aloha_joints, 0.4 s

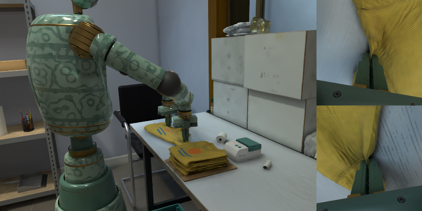R joints 62 21 -90 72 86 -81 6, 475 -115 765, 1 2 -100, 96 -29 0, 3. L joints 66 20 -96 66 92 -78 -5, 493 132 765, -1 0 -100, -98 -18 1, 3. Torso joints 373. Base. Camera -53 -1160 1228, 34 91 -24, 93 -37 -6
[1.154, 0.343, -1.671, 1.159, 1.602, -1.362, -0.086, 0.02, 1.080, 0.365, -1.576, 1.262, 1.504, -1.414, 0.111, 0.02, 0.373, 0.000, 0.000, 0.000]

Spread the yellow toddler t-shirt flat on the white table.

[1.202, 0.400, -1.661, 1.274, 1.640, -1.423, -0.041, 0.00, 1.131, 0.397, -1.571, 1.355, 1.557, -1.494, 0.161, 0.00, 0.373, 0.000, 0.000, 0.000]
